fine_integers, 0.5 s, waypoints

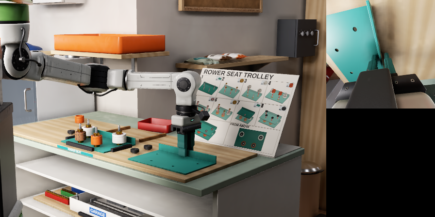R 454 -528 32, 0 0 -100, 67 -74 0, 23. Base. Camera -1092 -309 449, 98 -9 -17, -9 -100 0
45429,-52812,3217,-29286,-11314,32,2329,0,0,0

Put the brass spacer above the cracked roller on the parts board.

45608,-52523,8605,-29277,-11316,27,2368,2,-1,1
